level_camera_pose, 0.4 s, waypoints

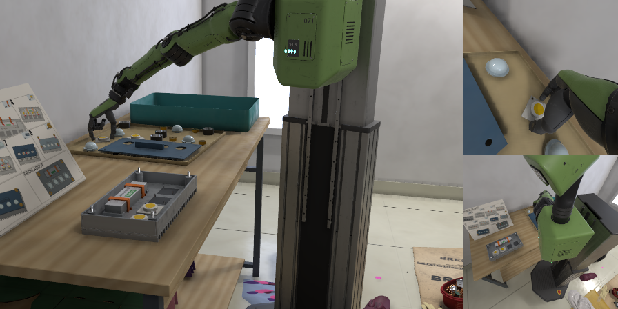R -458 440 1692, 2 100 -1, -97 1 -22, 32, tips 15 14 125, 15 79 126, 6 44 74, -10 40 66. Base. Camera 461, 0 28 96, 100 -2 0
R385610673502600499403501478032t500500500i500500500m500500500r500500500 B500500500

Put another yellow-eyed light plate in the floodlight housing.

R385611673502600499403501477030t500503500i500497500
